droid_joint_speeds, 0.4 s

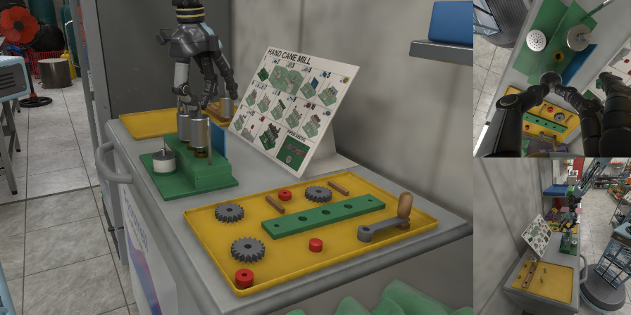R joints 50 24 -15 127 20 28 -62, 312 -453 1055, 7 -2 -100, 94 -32 8, 5, tips 0 -16 175, 30 95 176, 0 12 178, -30 95 176. Torso joints 630. Base. Camera -492 -784 1286, 88 26 -39, 29 -96 0

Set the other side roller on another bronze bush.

[0.02, 0.03, 0.02, 0.00, 0.02, -0.03, -0.02, 1.00, 0.000, 0.000, 0.000, 0.000, 0.000, 0.000, 0.000, 0.000, 0.000, 0.000, 0.000, 0.000, 0.000, 0.000, 0.000, 0.000]
